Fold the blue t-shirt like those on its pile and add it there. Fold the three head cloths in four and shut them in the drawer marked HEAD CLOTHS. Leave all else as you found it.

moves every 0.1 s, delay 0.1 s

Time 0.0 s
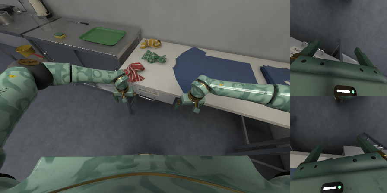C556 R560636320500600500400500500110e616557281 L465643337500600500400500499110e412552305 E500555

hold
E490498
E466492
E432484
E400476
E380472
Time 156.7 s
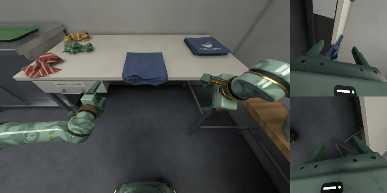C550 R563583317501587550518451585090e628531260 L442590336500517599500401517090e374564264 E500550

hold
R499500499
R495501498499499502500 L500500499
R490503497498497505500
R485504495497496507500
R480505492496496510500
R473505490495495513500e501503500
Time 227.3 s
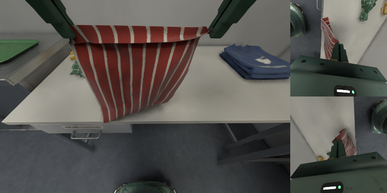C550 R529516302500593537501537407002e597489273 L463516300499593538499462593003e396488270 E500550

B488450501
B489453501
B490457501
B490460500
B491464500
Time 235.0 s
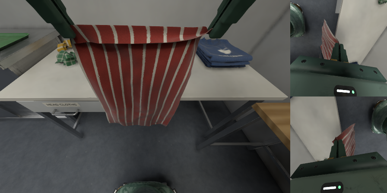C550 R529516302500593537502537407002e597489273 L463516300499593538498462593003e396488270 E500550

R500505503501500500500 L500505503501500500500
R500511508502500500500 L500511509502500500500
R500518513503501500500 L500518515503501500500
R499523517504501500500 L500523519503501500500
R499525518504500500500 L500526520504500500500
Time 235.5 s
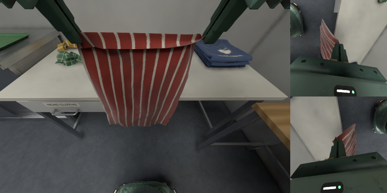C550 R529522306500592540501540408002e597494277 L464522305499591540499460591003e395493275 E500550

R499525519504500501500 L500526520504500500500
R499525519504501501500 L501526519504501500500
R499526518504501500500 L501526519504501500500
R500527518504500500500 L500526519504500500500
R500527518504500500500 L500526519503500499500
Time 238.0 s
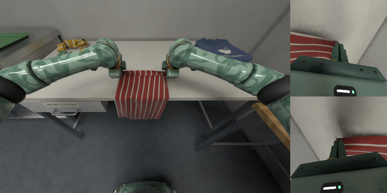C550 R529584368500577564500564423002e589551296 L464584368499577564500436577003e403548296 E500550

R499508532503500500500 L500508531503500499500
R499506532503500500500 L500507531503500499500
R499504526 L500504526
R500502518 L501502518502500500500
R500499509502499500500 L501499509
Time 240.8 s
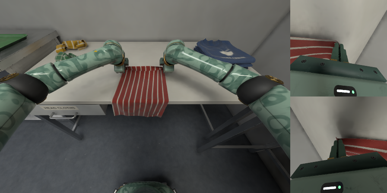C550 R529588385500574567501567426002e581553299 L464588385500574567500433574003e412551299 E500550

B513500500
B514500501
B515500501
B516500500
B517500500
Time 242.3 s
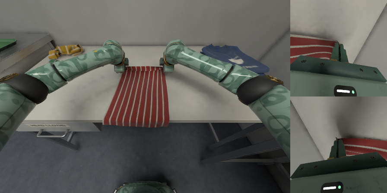C550 R529588385500574567501567426002e581553299 L464589385500574567500433574003e412551298 E500550

B517500501
B517500501
B516500500
B516500500
B515500500
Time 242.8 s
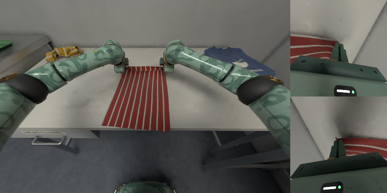C550 R529588385500574567501567426002e581553299 L464588385500574567500433574003e412551299 E500550

B514500501
B513500501
B512500500
B511500500
B510500500
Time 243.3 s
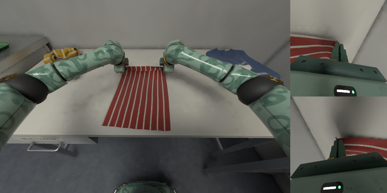C550 R529588385500574567501567426002e581553299 L464588385500574567500433574003e412551299 E500550

B509500500
B508500500
B506500500
B505500501
B504500501
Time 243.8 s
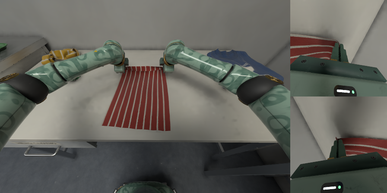C550 R529588385500574567501567426002e581553299 L464588385500574567500433574003e412551299 E500550

B503500500
hold
hold
hold
hold
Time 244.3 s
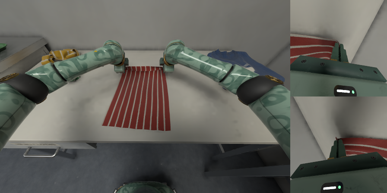C550 R529588385500574567501567426002e581553299 L464588385500574567500433574003e412551299 E500550

R500493497 L500493497
R500486494 L500486495
R499477489500501500500 L499477491500501500500
R498474485500501500500 L498473487
R498473481 L498472483
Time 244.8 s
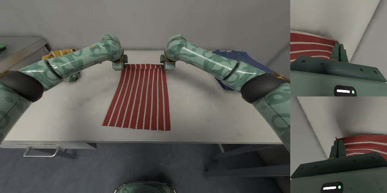C550 R528580381500574567500567426002e583549299 L463580382500574567500433574003e409547298 E500550

R499473479 L498473481
R498475477499500500500 L498476478499500500500
R497478477 L498478477
R498484480 L498483480498500500500
R499489485499500500500 L499488485
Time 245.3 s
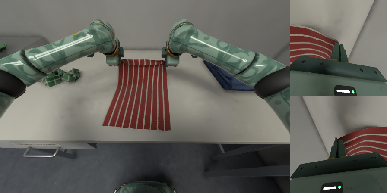C550 R527568370500574567500567426002e588544298 L462568371501575566500434575003e403541296 E500550

R499494491 L500495491
hold
hold
hold
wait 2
B493501500
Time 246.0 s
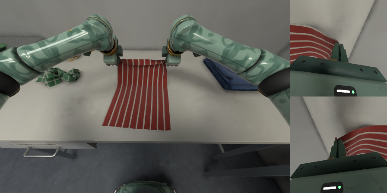C550 R527567368500575566500566425002e588543298 L462567369500576566500434576003e402540296 E500550

L500499499 B480502500
B466503500
B454504500
B446505499
B441505500
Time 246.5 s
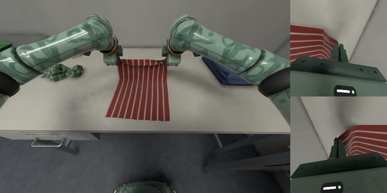C550 R527567368500575566500566425002e588543294 L462567369500576566500434576003e401540293 E500550

B440505500
B443505500
B450504500
B460503500
B473502500
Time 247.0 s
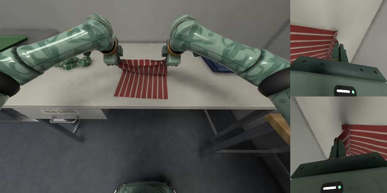C550 R527567368500575566500566425002e588543296 L462567369501575566500434575003e402540294 E500550

B487501500
hold
hold
hold
hold
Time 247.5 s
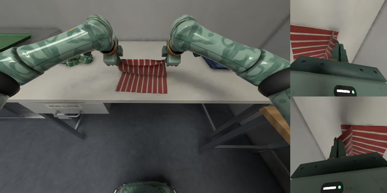C550 R527567368500575566500566425002e588543297 L462567369500576565500435576003e402540295 E500550

hold
hold
hold
hold
R500503494 L499503494
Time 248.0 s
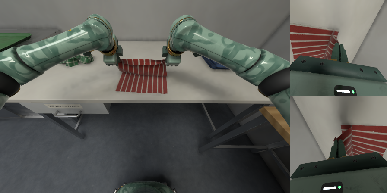C550 R527567368500575566500566425002e588543298 L462567369500576566500434576003e402540296 E500550

R499507489 L499506489
R498511484 L498510483501500500500
R498514480501500500500 L498514480
R498516478 L497517479501500500500
R498517479 L498517479501500500500
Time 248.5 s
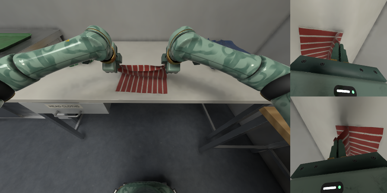C550 R526573360500574567500567426002e591546296 L461574360501575567500433575003e397543293 E500550

R498519480501501500500 L498518479501500500500
R498520480 L498520480501500500500
R499521481501500499500 L498521482
R499521483 L498521484501500500500
R498523486501500500500 L499523486
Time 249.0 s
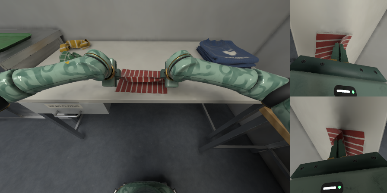C550 R525585350501573568500568427002e594552294 L460584350501573568500432573003e392549289 E500550

R499523488 L499523488501500501500
R499520491501500500500 L499519491502500501500
R500514495 L500514494
R500507497501500500500 L500508497
hold
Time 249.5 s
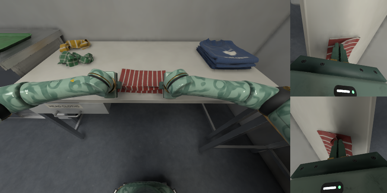C550 R525594346501572569499569428002e595558292 L460594346500572569501431572003e391555287 E500550

hold
hold
R500499500
R500499498499500500528 L500499498499500499527
R500499494496500500500 L500499494497500499500
R500500488494500500500 L499500488494500500500
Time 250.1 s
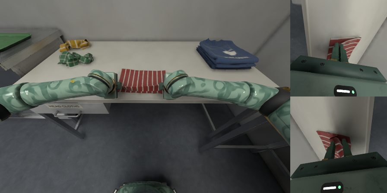C550 R525594345501574568499568426030e595557292 L460594345501573568500432573030e390555287 E500550

R499501484492500500500 L500500483492500500500
R499501481491500500500 L500501481491500500500
R499501480491500500500 L500502480491500500500
R501500481491500500500 L499501481491500500500
R502499481491500500500 L499498482492500500500
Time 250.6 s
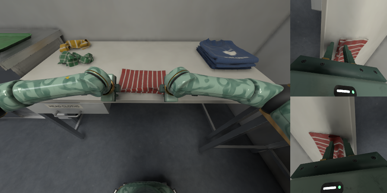C550 R525595335501583556499556417030e595555292 L459595336501583556500444583030e389552286 E500550

R503494483492500500500 L498494484492500500500
R504489486494500500500 L497490486493500500500
R504486489495500500500 L496486490495500500500
R504485491495500500500 L497485492495500500500
R503485494495500500500 L496484493495500501500
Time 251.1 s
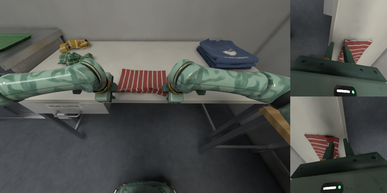C550 R526589328500589546499546411030e597548292 L458589329501589546500454589030e388546286 E500550

R503484496495500500500 L495484495495500501500
R503483498495500500500 L494484496496500500500
R504483500496500500500 L494483498496500500500
R505484501496500500500 L494483501496500500500
R507484503496500500500 L493484502496500500500
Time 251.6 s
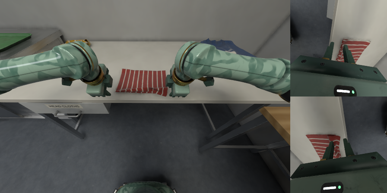C550 R528581328500592538499538408030e598541292 L455581328501592539501461592030e386539285 E500550

R508485504497500500500 L493485503496500500500
R508486505497500500500 L493485505497500500500
R508486506497500500500 L493486507497500500500
R508486507497500500500 L492487508497500500500
R508488506498500500500 L493489507498500500500
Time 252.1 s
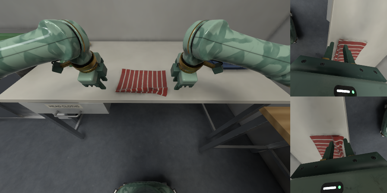C550 R533573331500595533499533405030e600536291 L451573331501595533501467594030e385535285 E500550

R506491505498500500500 L495491506498500500500
R504495503 L497494504
hold
hold
R500499499
hold
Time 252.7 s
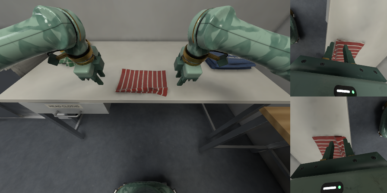C550 R535571332500595531499531405030e601535291 L449571333501595531501469595030e386533285 E500550

hold
hold
L500500499
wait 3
B500499501
B502497504
B504494508
B506490512
B508487517
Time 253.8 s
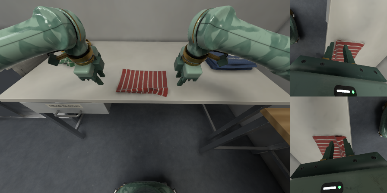C550 R535571332500595531499531405030e601535292 L449571333501595531501469595030e386533285 E500550

B511484521
B513481525
B515478529
B517476532
B518474534
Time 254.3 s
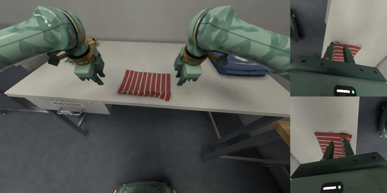C550 R535571332500595531499531405030e601535293 L449571333501595531501469595030e386533284 E500550

L500500500 B519472537
B520470539
B521468540
B522468542
B523468543
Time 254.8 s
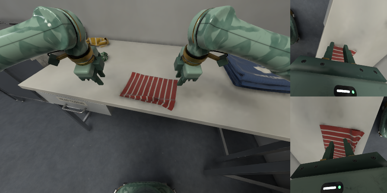C550 R535571332500595531499531405030e601535294 L449571333501595531501469595030e386533284 E500550

B523467543
B523467542
B522468541
B521469541
B521471539
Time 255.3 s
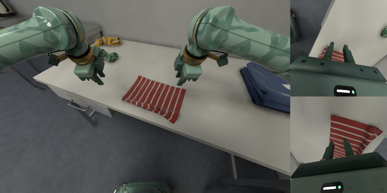C550 R534571332500595531499531405030e601535294 L449571333501595531501469595030e386533284 E500550

B520472537
B518473534
B516476532
B515479529
B513481525
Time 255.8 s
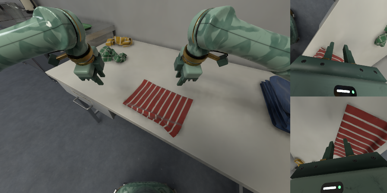C550 R534571332500595531499531405030e600535293 L449571333501595531501469595030e386533284 E500550

B511483521
B509487516
B506490512
B504494508
B502497504
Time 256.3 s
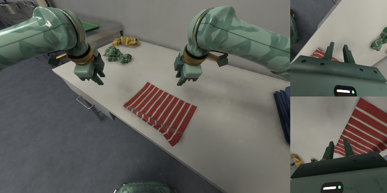C550 R535571332500595531499531405030e601535291 L449571333501595531501469595030e386533285 E500550

hold
hold
R498499501499497499510 L502499498499497499510
R496500503497493498500 L504500497497493498500
R493501505496489497500 L506501496496489497500
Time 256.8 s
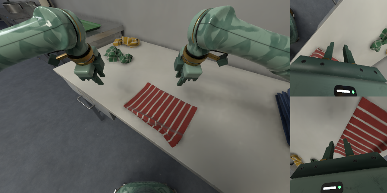C550 R534571333500596530503530405040e599535292 L450571333501595530498470595040e386533285 E500550

R491501507495487496500 L509501494495487496500
R488502508494486496500 L511501493494485496500
R486503509494485496500 L512502493494485496500
R485504510495485496500 L514503493494485496500
R484504510495485495500 L514504492494485495500
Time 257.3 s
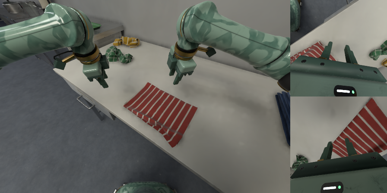C550 R528572337501598519529518406040e590536297 L455572330501598520471481594040e391529288 E500550

R483505510495485495500 L515505492494485495500
R482505511495485496500 L515505492494485496500
R481506512495485497500 L516506492494486496500
R480507512495485497500 L517507492494485497500
R477511513495485498500 L518511491494485498500
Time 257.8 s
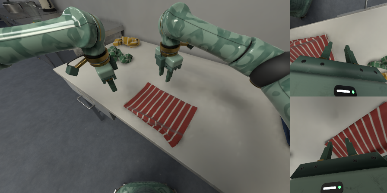C550 R519576344505599509555505417040e574538302 L463576326505599510445494583040e396527292 E500550

R475515514495485500500 L519515491494485500500
R472520515495485502500 L520520491494485501500
R471523514495485502500 L520522491495485501500
R476520512496488501500 L517519492496488500500
R482514508498491501500 L512514494497492500500
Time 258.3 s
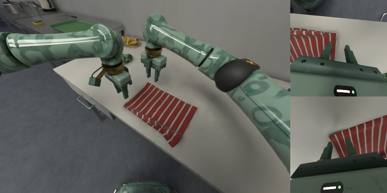C550 R505585351503600499576497435040e553545303 L474586321503600500424502565040e405529297 E500550

R490507504 L507507496498496500500
hold
hold
hold
R500500500
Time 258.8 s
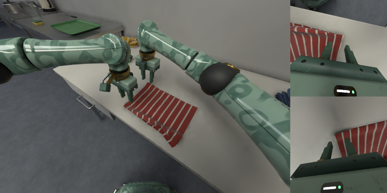C550 R501588353503600498579497439040e549546303 L476588320503600498421504561040e407530298 E500550

R500500500500500500500 L500500500
R500503499 L500503499
R500506499 L499506498
R499511499 L499511498
R498514498 L498514497
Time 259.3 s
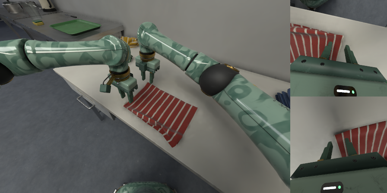C550 R501590353503600498579497439040e549547303 L476590320503600498421504561040e407531298 E500550

R499513498 L498512497
R499509499 L499508498501499500500
L500504499
L500501499500500500500
hold
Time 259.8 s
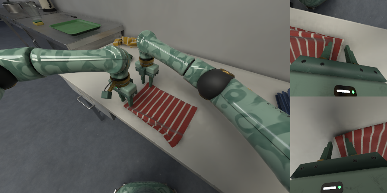C550 R500596353503600498579497439040e549550302 L475595319503600498420503560040e406534297 E500550

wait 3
L500499500
hold
hold
R500500499 L500500500
R500504499 L500503500
R500508499 L500507499
R500508499 L500508499
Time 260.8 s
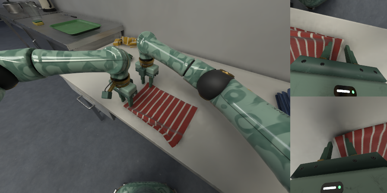C550 R501597353503600498579497439040e549551302 L475597320503600498420503560040e406535298 E500550

R500506499 L500507499
R501505500 L500504499
R500504500 L500503499
L500503500
hold
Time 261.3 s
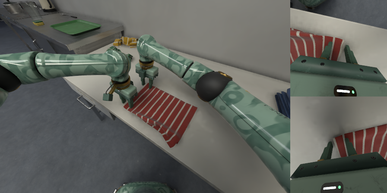C550 R500599353503600498579497439040e548552303 L476599320503600498420504561040e406536298 E500550

R500503499
L500502500
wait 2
R500503500500500500493 L500502500500500500493
R500502500
R500502499500500500493 L499502500501500500493
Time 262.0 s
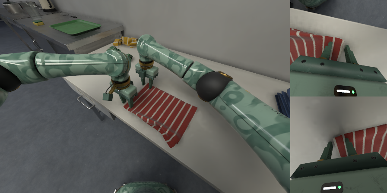C550 R500599353503600498579497439033e549552302 L476599320503600498421504561034e406536298 E500550

R500502500
R500503500500500500493 L499502500500500501493
hold
R500502500500500500493 L500502500500500500493
hold
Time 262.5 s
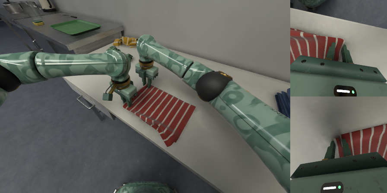C550 R501599353503600498580496439016e548552302 L475598320503600498421504561016e406536298 E500550

R500503500500500501494 L500503499500500500494
hold
R500503500500500500495 L500502499500500501496
hold
R500502500500500500496 L499503499500499500497
